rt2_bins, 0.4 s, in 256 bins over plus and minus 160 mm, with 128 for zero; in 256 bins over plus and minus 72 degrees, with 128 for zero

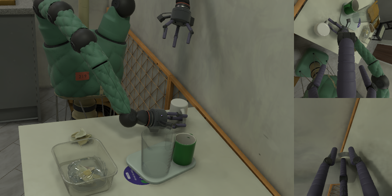R 575 303 51, -2 98 -18, 73 -11 -67, 32. L 419 301 333, 51 -33 -79, 75 -28 60, 102. Camera 1793 -345 867, -82 32 -47, 33 94 8

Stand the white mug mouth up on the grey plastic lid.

0 128 133 128 128 128 128 254 128 128 128 128 128 128 1
